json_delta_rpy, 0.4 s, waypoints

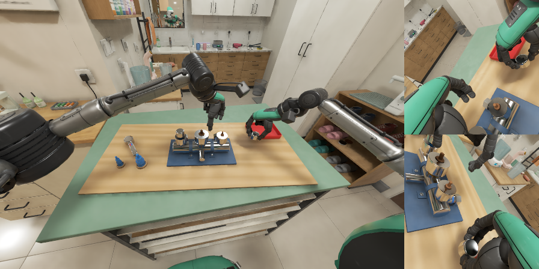R 484 -315 971, 0 1 -100, 83 56 1, 23, tips 16 27 124, 25 65 126, 6 65 125, -10 43 56, -22 42 51. L 509 -146 1040, -1 0 -100, -80 61 1, 63, tips 15 -7 124, 24 -86 125, 6 -86 125, -10 -40 66, -22 -39 60. Base. Head -11 36. Camera 128 -17 1332, 73 -16 -67, -19 -98 2

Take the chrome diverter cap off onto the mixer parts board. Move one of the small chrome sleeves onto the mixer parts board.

{"right": {"position": {"x": -5.7, "y": -51.5, "z": -66.7}, "rotation": {"roll": -0.2, "pitch": 0.1, "yaw": 0.0}, "grip": 0.07, "thumb": {"thumb_x": 3.0, "thumb_y": 30.0, "thumb_z": -12.0}, "index": {"index_x": -4.0, "index_y": -18.0, "index_z": -6.0}, "middle": {"middle_x": -0.3, "middle_y": -13.2, "middle_z": -5.3}, "ring": {"ring_x": -0.3, "ring_y": 0.3, "ring_z": -0.4}, "little": {"little_x": 0.4, "little_y": -0.2, "little_z": 0.3}}, "left": {"position": {"x": -10.9, "y": -33.8, "z": -25.5}, "rotation": {"roll": -0.5, "pitch": -0.1, "yaw": 1.2}, "thumb": {"thumb_x": 0.1, "thumb_y": 0.8, "thumb_z": 0.2}, "index": {"index_x": 0.1, "index_y": -0.8, "index_z": 0.0}, "middle": {"middle_x": -0.2, "middle_y": -0.8, "middle_z": -0.1}, "ring": {"ring_x": -0.2, "ring_y": -0.3, "ring_z": -0.5}, "little": {"little_x": 0.6, "little_y": 0.3, "little_z": 0.1}}}
